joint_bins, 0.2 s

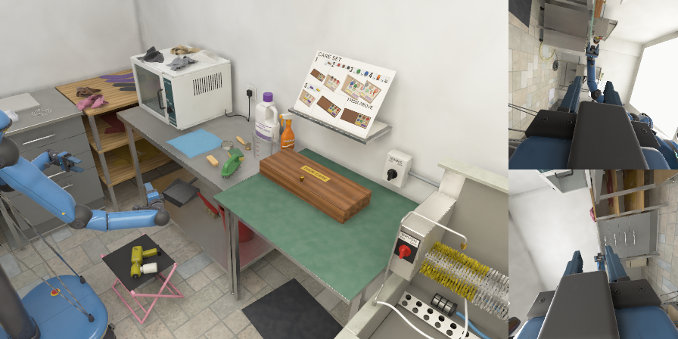R joints 26 21 59 88 -98 -10, 571 -208 906, 30 95 0, 0 0 -100, 44. L joints 39 0 87 89 -110 -3, 424 225 907, 32 -95 0, 0 0 100, 44. Torso joints 659. Base. Camera -51 -1548 1949, 59 59 -56, 71 -70 0

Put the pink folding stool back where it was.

128 128 129 128 128 129 121 128 128 129 128 128 129 118 113 128 128 128
